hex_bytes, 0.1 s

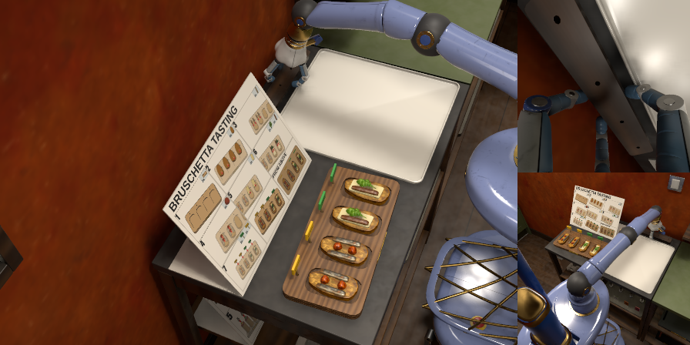R -27 1276 1350, -29 95 13, 6 16 -99, 54, tips 0 -33 142, 37 21 145, -27 11 142. Base. Camera 1309, -6 78 62, 100 7 0

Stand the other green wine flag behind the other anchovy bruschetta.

80080080080080080087C80078F82A83E82580479B852821800800800
